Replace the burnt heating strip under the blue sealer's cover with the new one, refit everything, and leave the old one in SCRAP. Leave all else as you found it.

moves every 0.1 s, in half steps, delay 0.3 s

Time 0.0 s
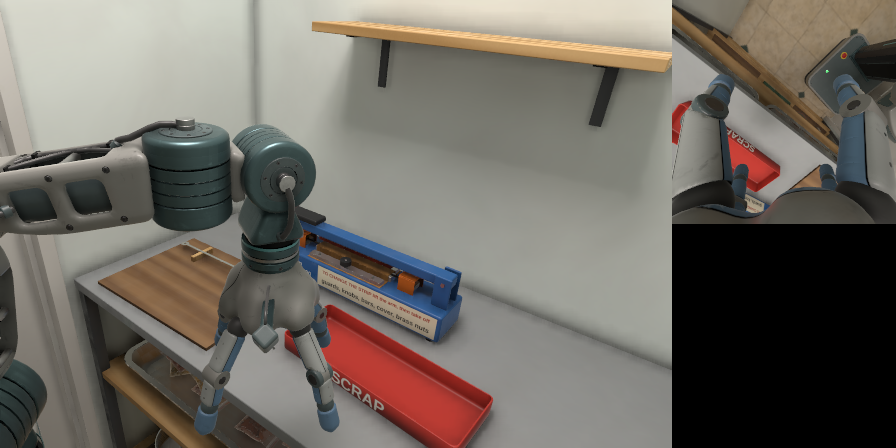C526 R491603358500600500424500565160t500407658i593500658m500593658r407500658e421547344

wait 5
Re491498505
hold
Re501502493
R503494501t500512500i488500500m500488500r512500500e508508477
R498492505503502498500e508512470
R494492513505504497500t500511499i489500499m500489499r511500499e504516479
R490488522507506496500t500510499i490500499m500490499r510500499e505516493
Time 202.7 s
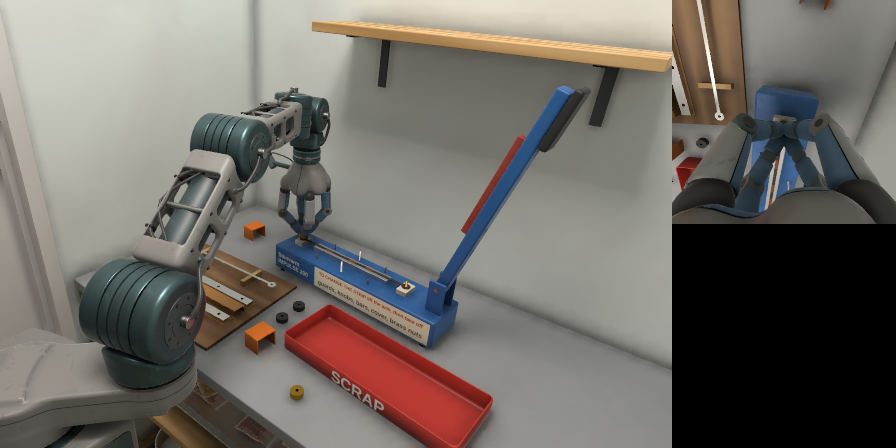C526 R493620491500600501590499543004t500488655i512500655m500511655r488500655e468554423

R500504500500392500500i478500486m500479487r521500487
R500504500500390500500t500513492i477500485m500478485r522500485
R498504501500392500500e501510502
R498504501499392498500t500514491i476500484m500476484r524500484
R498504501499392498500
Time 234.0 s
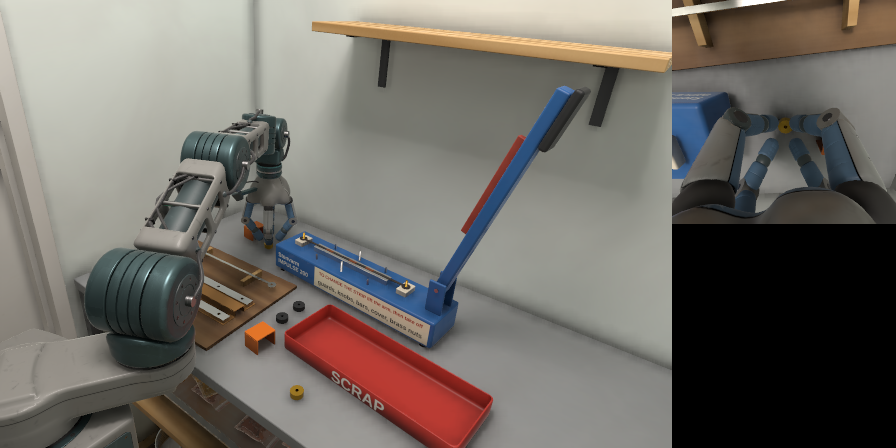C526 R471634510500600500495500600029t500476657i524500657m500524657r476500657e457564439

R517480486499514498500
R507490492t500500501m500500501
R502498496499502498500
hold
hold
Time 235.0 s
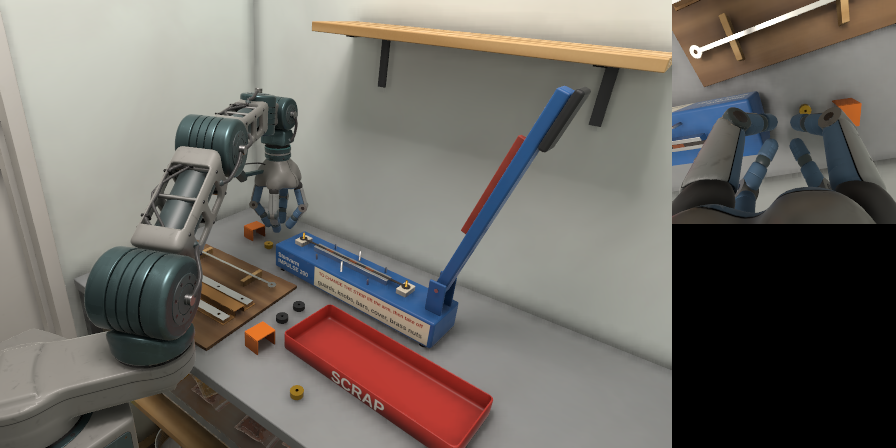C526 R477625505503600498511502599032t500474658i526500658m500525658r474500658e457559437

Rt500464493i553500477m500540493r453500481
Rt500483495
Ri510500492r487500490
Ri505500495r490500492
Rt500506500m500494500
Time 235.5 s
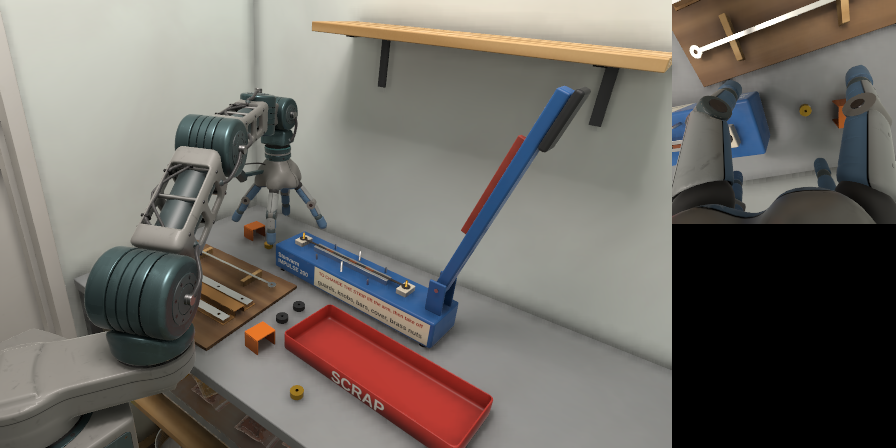C526 R477625505503600498511502599160t500409658i617500645m500589659r387500647e457559437

R502498499500502500500t500512500m500487500
R505496497500504500500t500512500m500488500
R509494492500506500500t500511500m500489500
R512494489499508498500t500511500m500489500
R514492488499512498500t500511500m500489500
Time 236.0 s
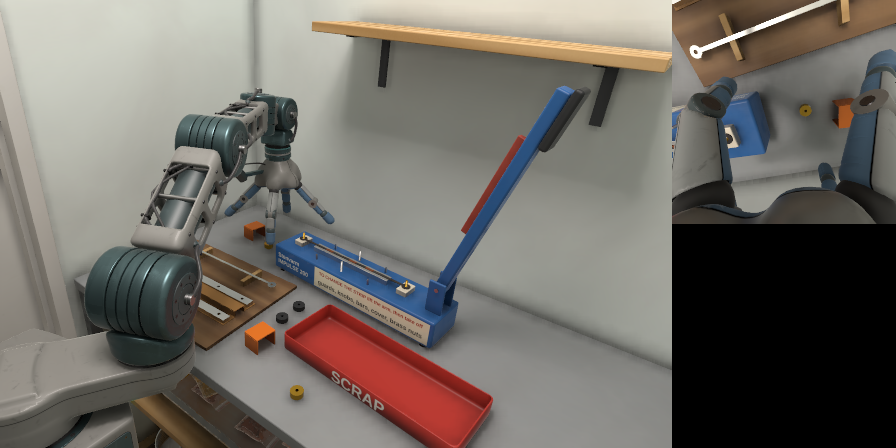C526 R477624505503600498512502599149t500416658i624500639m500584658r376500638e457559437

R515490487499514498500t500511500m500489500
R520490482498516497500t500511500m500489500
R521488481498516497500t500511500m500489500
R518488483498516497500t500511500m500489500
R521490481498516497500t500512500m500489500
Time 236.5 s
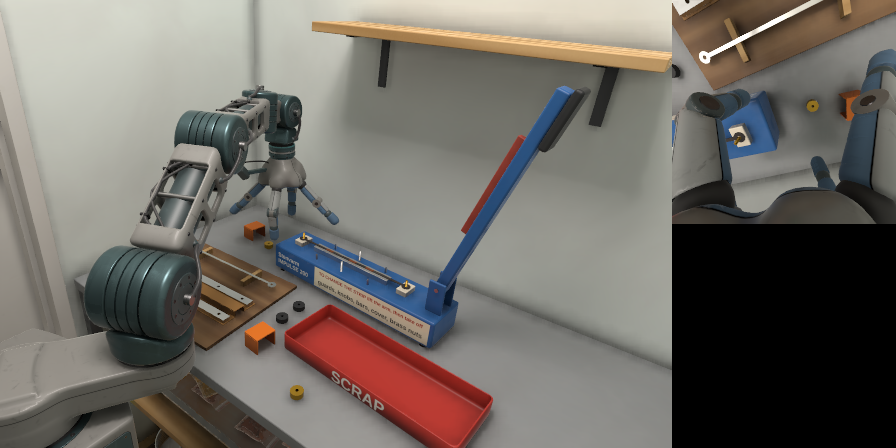C526 R481622501504600497522503598116t500433658i624500638m500568658r376500638e457556436

R521490481500516496500t500512500m500488500
R520490482500516496500t500512491m500488498
R521488481498516497500t500513479m500488488
R521490481498516497500t500513473m500488480
R520494482498516497500t500511480m500487473
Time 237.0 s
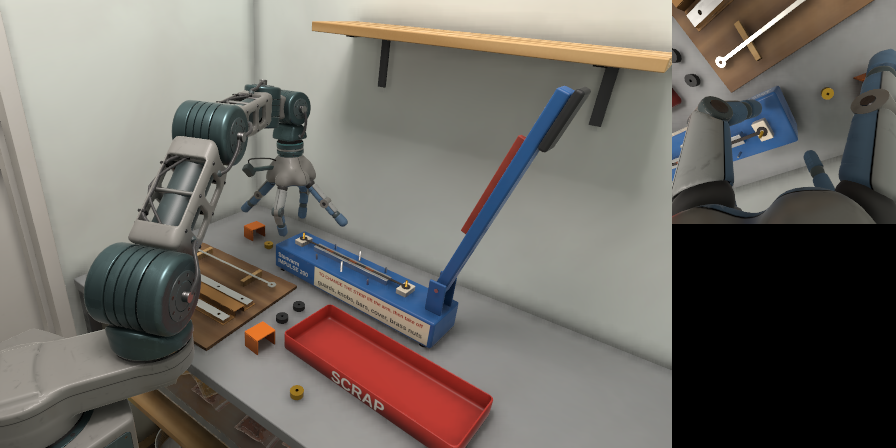C526 R487619497506600495537502593080t500452657i624500638m500551658r376500638e457552434

R520498479500518496500t500510490m500489480
R520500482500518496500t500509497m500490489
R520500479499516498500t500513499m500491496
R521502481499516498500t500511500m500487499
R521504481500516496500t500505499m500488499
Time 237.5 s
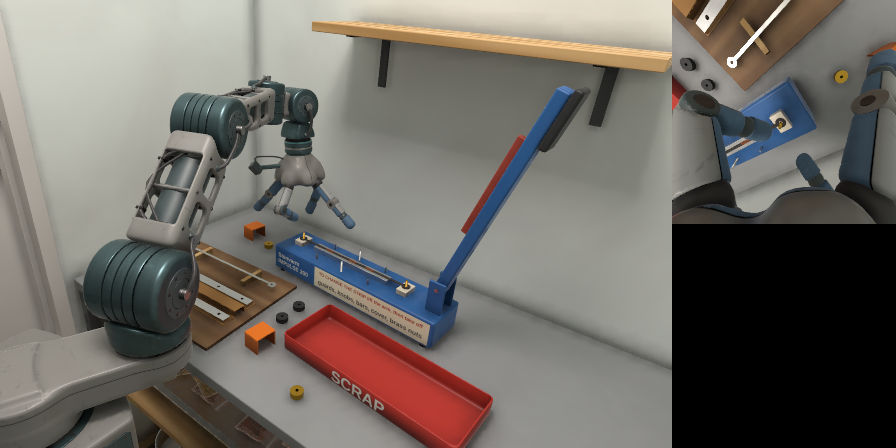C526 R492617492509599493551501586040t500472628i624500638m500532630r376500638e458549433

R519510485500514496500t500502498m500496497
R514518488501512497500t500508493i498500502m500490490r503500502
R509524492499508498500t500502498i499500500m500496497r501500500
R504524495t500504497i497500502m500491495r504500503
R498520501t500497504i501500499m500502505r498500498e507518496
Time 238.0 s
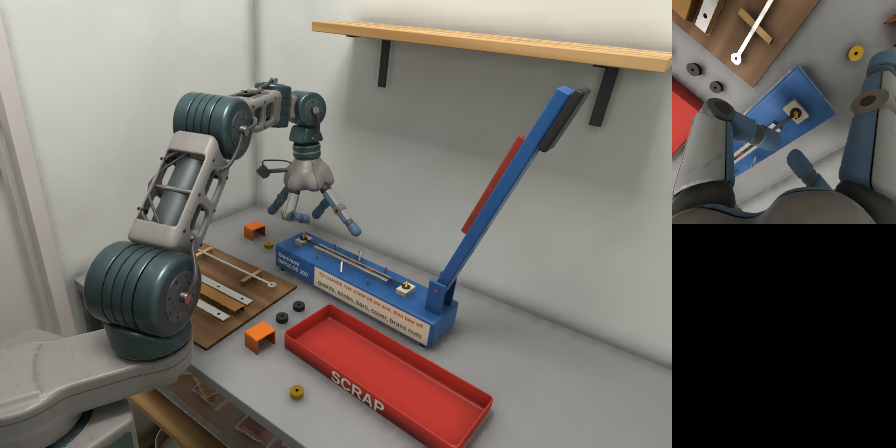C526 R498619487510599492563500578015t500484626i624500638m500518626r376500638e460550430

R500514500t500497504i502500498m500503505r498500499
R500506500
Rr499500499
Rm500501501
hold
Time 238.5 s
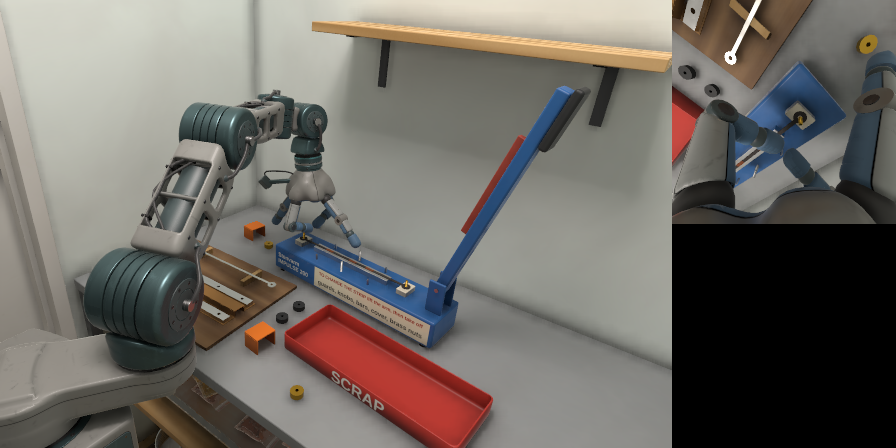C526 R499624486511599491565500576010t500485627i623500639m500514626r377500639e462553430

R502502499
R500510500
R500518500
R500522500
R499524498
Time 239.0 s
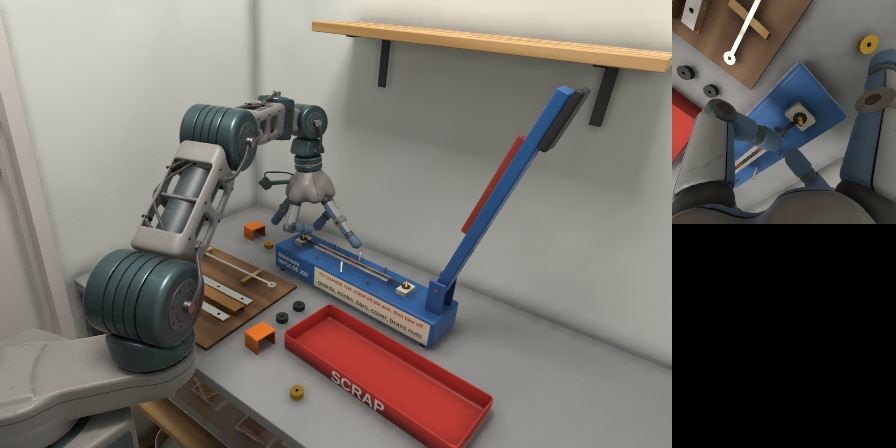C526 R499625486511599491565500576012t500485627i624500638m500515627r376500638e462553429

R500524500
R502520499
R500512500
hold
hold
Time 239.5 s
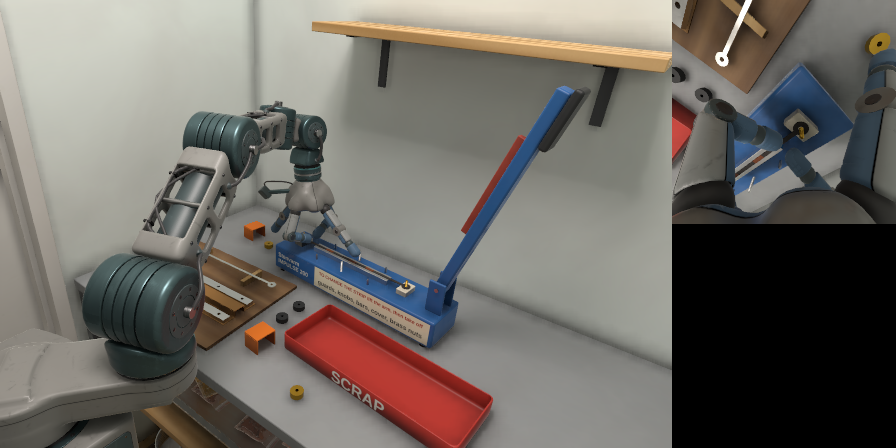C526 R499631486511599491565500576012t500485627i624500638m500515627r376500638e464556428

R500500500
Rt500505500m500495500
hold
Rt500505500m500495500
Rt500505500m500495500
Rt500505500m500495500
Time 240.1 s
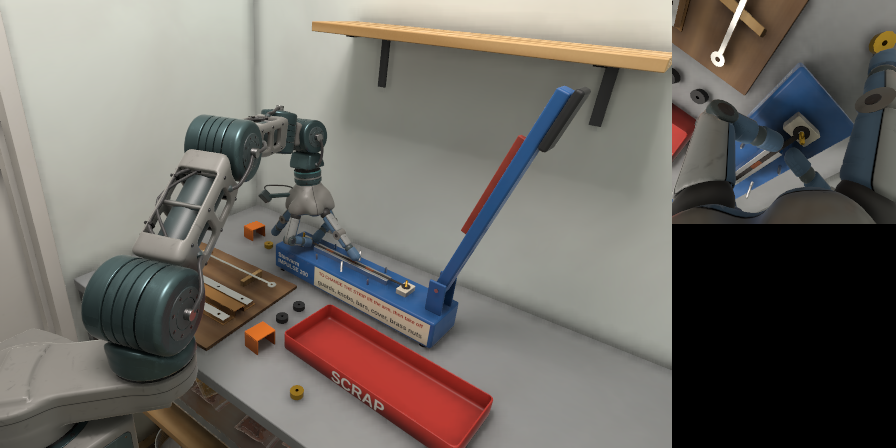C526 R498632486511599491565500576005t500488627i624500638m500512627r376500638e464557428

Rt500501499m500498499
R500502500500498500500t500501498i497500503m500498497r502500502
Ri495500505r503500503
R500502500500500500500t500503498i494500505m500496497r503500503
Ri504500496r496500496
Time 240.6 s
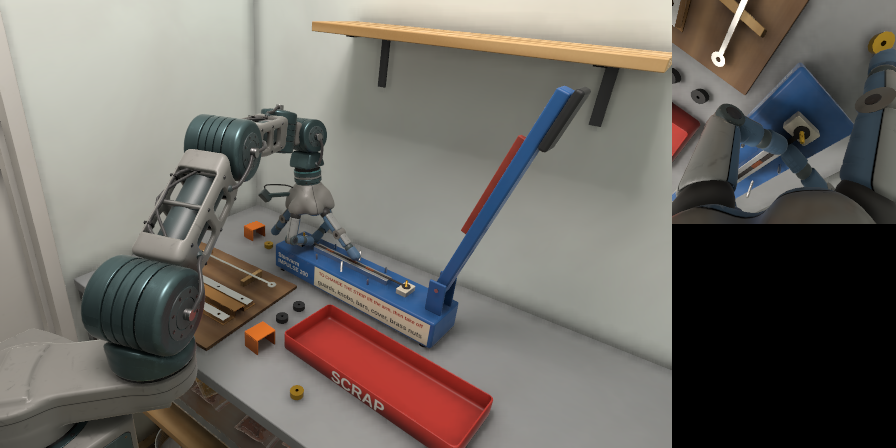C526 R498632486511599491564500577000t500492627i624500638m500509627r376500638e464556428

R500500500i504500496r496500496
Ri504500496
Ri503500497r496500496
Rr498500498
hold
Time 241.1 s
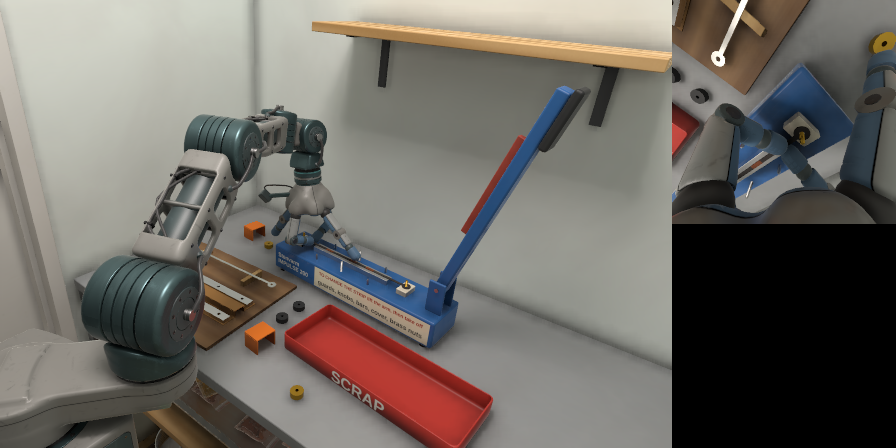C526 R498632486511599491564500577000t500492627i624500638m500509627r375500637e464556428

Rr499500499
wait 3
R500496500
R500488500
R500484500
R500484500
R500484500
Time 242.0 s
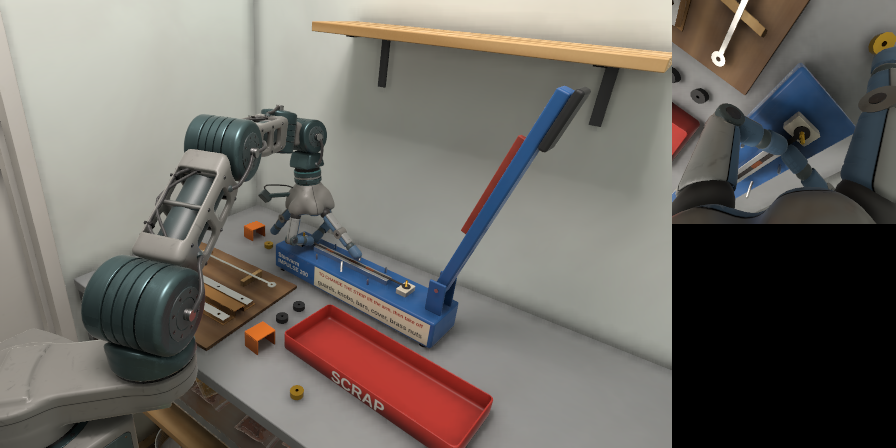C526 R498631486511599491564500577000t500492628i626500636m500509628r372500634e463556428

R500484500
R500480500
R500478500
R500478500
R500480500
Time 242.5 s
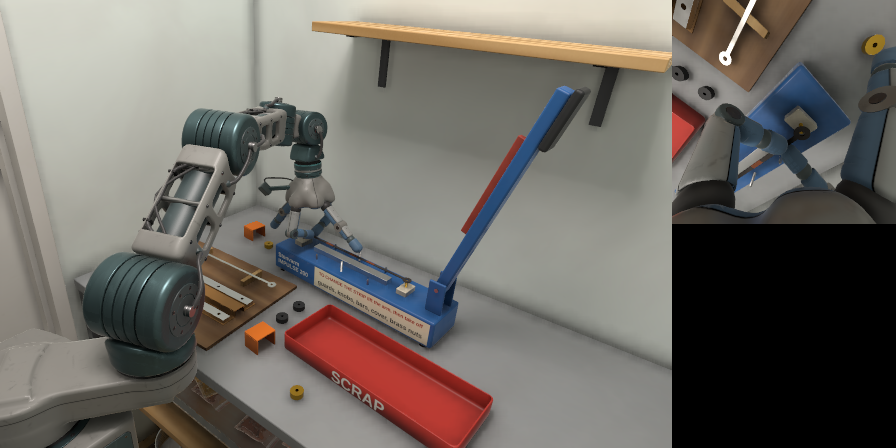C526 R498627486510599491564500577000t500492628i626500636m500509628r372500634e462553429

R500486500
hold
hold
hold
R496502489
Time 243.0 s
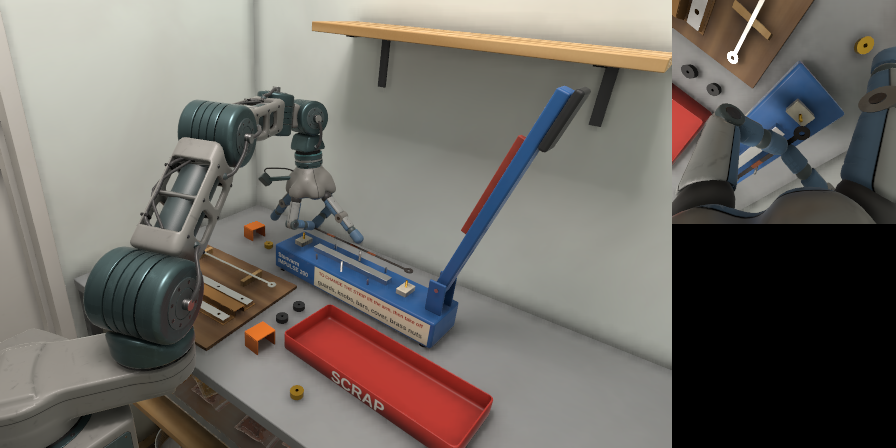C526 R498622486510599491564500577000t500492628i626500636m500509628r372500634e461551430

R492504477
R486506460
R482508448
R479508438e501490428
R476508433501502502500
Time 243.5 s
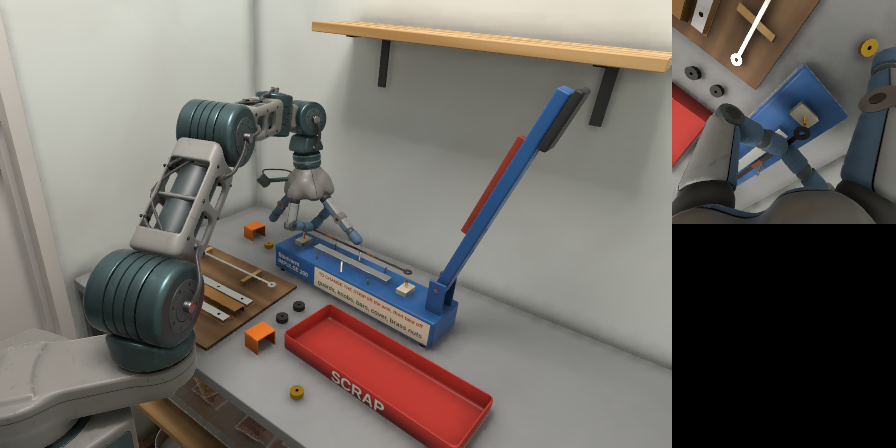C526 R497622483511599491564500577000t500492628i626500636m500509628r372500634e462550424

R474510430
R477510430
R479512431
R483512429498502501500
R496510429
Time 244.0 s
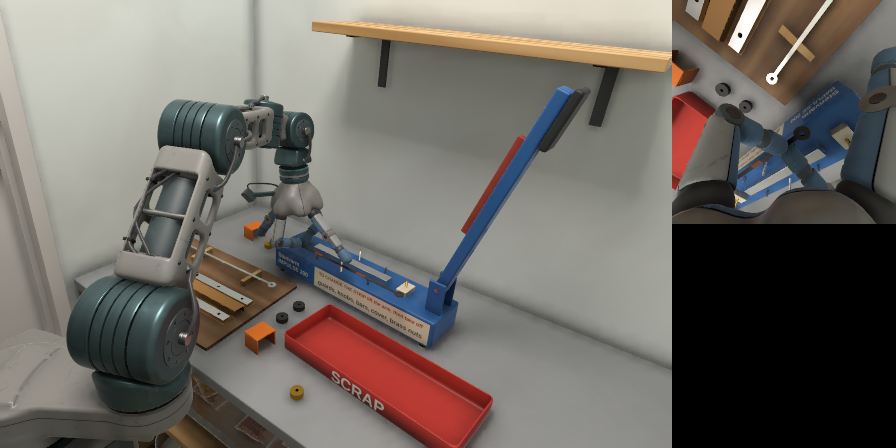C526 R491625465511599492565499576000t500492628i626500636m500509628r372500634e460545404

R513510430
R530512435
R540512441500502500500
R547512446
R549510445
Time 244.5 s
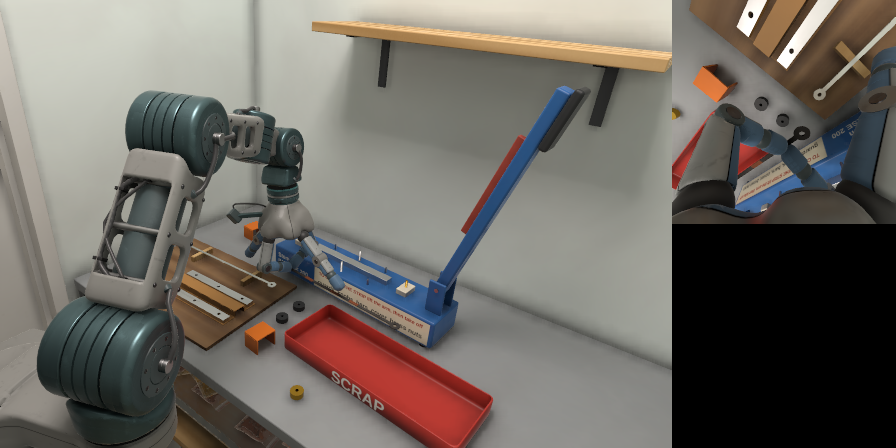C526 R490628447511599491565500576000t500492628i626500636m500509628r372500634e459540388

R549510445
R549510445498502501500e515506471
R545510449e514506472
R542508456500502500500e513502479
R531506466e511502482
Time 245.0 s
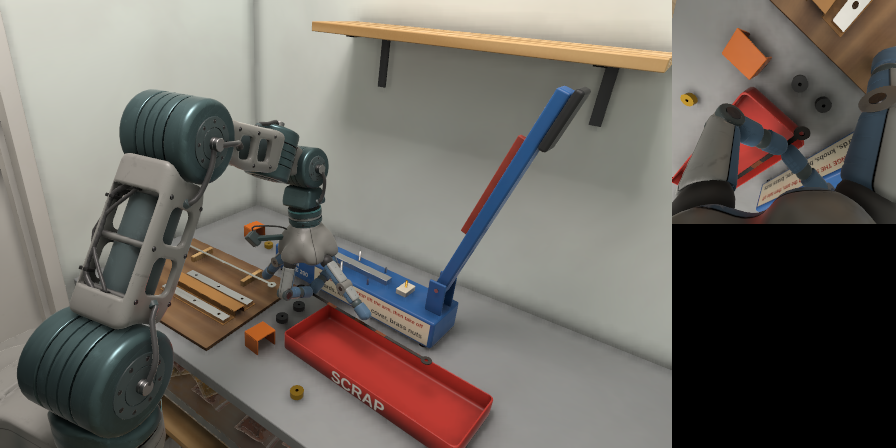C526 R503631431511599491566500575000t500492628i626500636m500509628r372500634e463540379

R519506477
R509502488
hold
hold
hold
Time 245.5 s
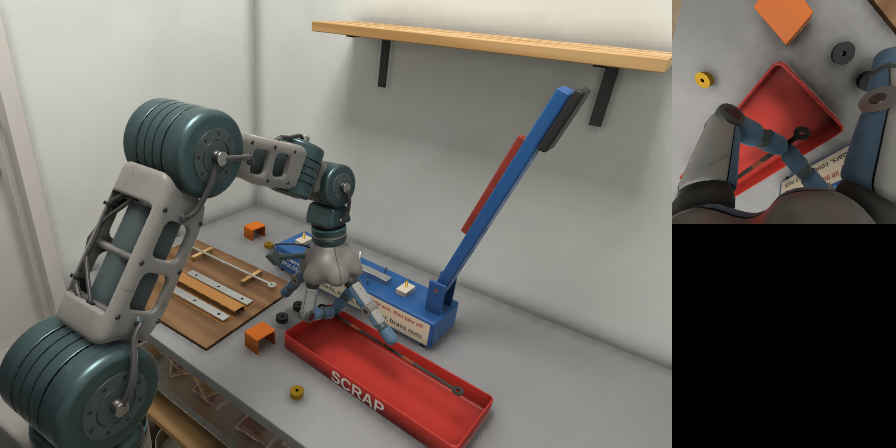C526 R511633422510599491567500574000t500492628i626500636m500509628r372500634e465540375

R499512498501498502500
R499522498504498502500
R498528497506498506500
R496528498507498508500
R499526498508498509500
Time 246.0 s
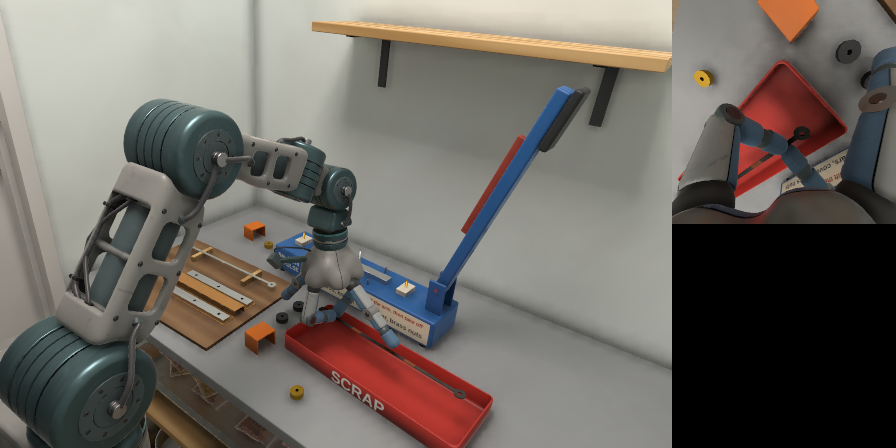C526 R511636421509599492566500575000t500492628i626500636m500509628r372500634e466541375

R500524500508498509500
R499520498507500508500
R499514498506500506500
R500508500505500504500
hold
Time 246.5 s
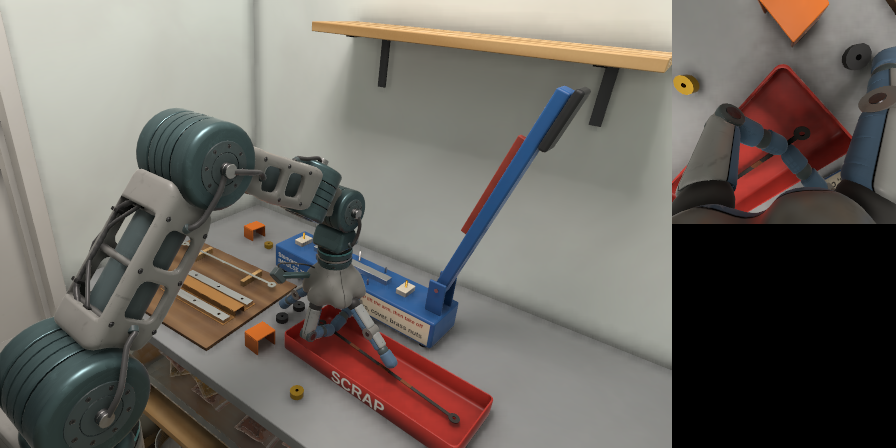C526 R511643421502600498565500576000t500492628i626500636m500509628r372500634e469543373

R500500500
hold
Rt500502498m500497497r499500499
Rt500501499m500499499
Rt500499500m500501500r500500501
Rt500496500m500504500
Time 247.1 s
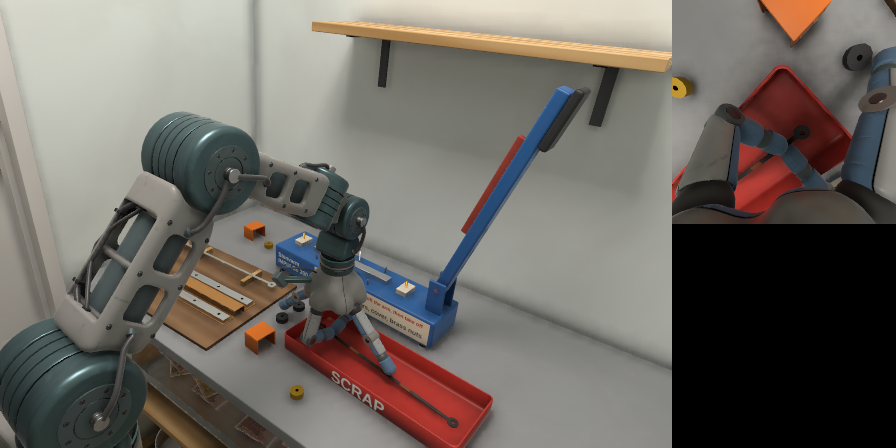C526 R511644421500600500565500576000t500492628i626500636m500509628r372500634e470543373

Rt500493500m500506500
Rt500494500i499500501r502500502
Rr503500503
Rr503500503
Ri499500501
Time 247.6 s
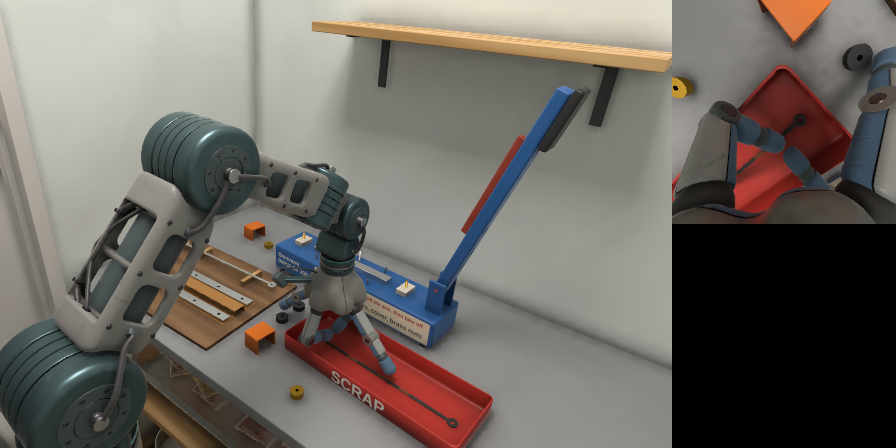C526 R511644421500600500565500576009t500486627i626500636m500514628r373500635e470543373

hold
R500498500
R500486500
R498472504
R482456517
R462448535
R442458556500502500500
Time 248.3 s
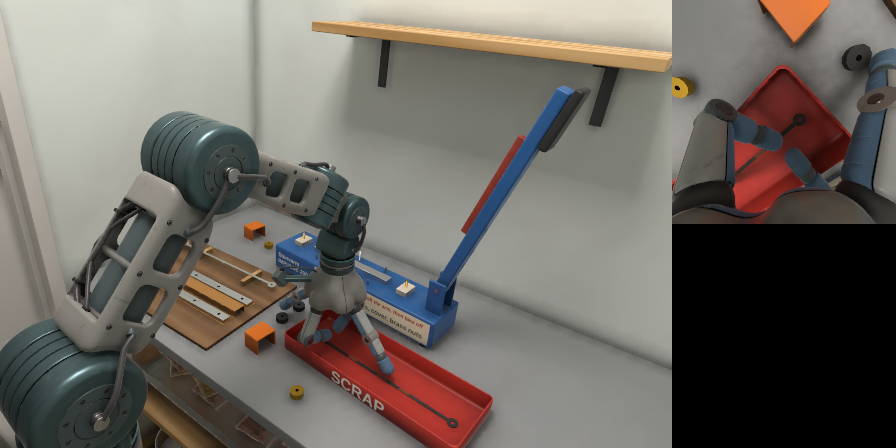C526 R510642421500600500565500576011t500485628i624500638m500515628r375500638e469542372

R429476570
R422490577
R420496578500502500500e478508542
R422500577e479510544
R421500575500502500500e479512549
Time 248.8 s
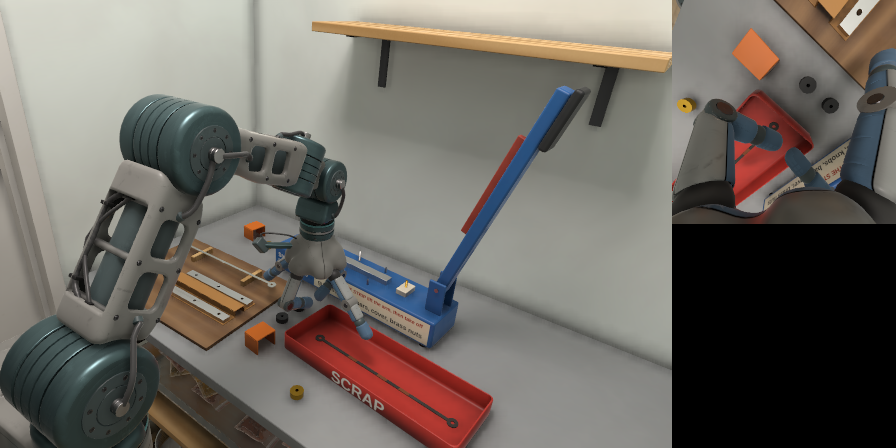C526 R497632434500600500566500575011t500485628i624500638m500515628r375500638e463539378

R419500576
R419500576501502502500
R422500577501502502500
R422500577500502500500
R422500577500502500500
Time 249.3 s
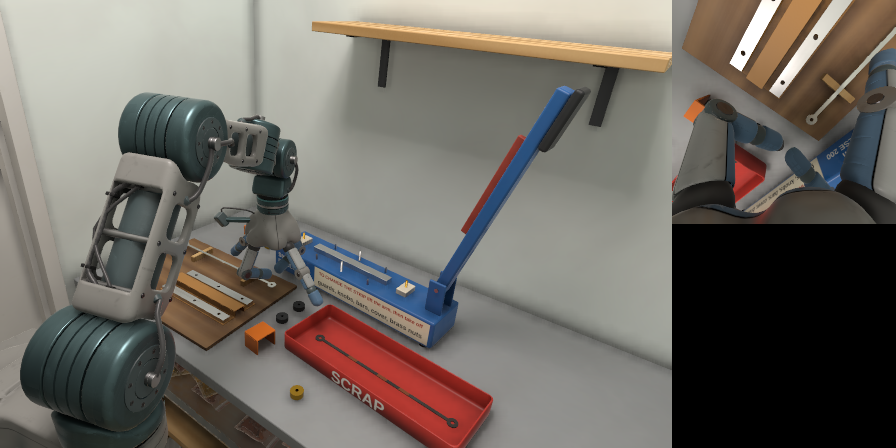C526 R475632455501600500568500573011t500485628i624500638m500515628r375500638e457542391

R421500575e474524559
R424504573503502501500
R430512567
R456526544
R482536517
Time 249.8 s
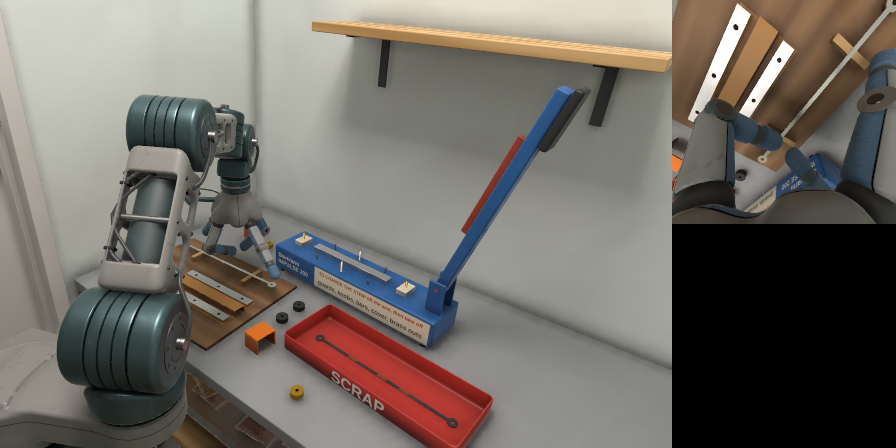C526 R454632476500600499569500572011t500485628i624500638m500515628r375500638e451547408

R498524501
R500508500
R500502500500500500500
R502500499
R502500499
